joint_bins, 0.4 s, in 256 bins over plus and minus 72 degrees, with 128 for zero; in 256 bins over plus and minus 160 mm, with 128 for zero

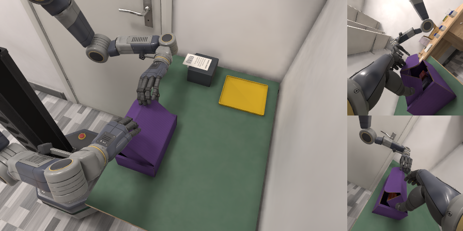R joints 19 37 -12 83 72 -105 -63, 483 -103 1003, 0 38 -92, 9 92 38, 75, tips 15 2 124, 21 92 125, 4 92 125, -12 93 121, -27 94 108. L joints 29 28 -20 73 91 -97 -102, 488 96 959, 25 -68 -69, 23 74 -63, 75, tips 15 -2 124, 21 -93 125, 4 -92 125, -13 -92 121, -27 -92 108. Torso joints 621. Base. Camera 732 -381 1605, -18 56 -81, 94 33 2

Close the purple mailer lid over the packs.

128 128 128 128 128 128 130 200 128 128 128 128 128 128 128 128 128 128 128 128 128 128 128 128 128 128 128 128 128 128 193 128 128 128 128 129 128 128 128 128 128 128 128 128 128 128 128 128 128 128
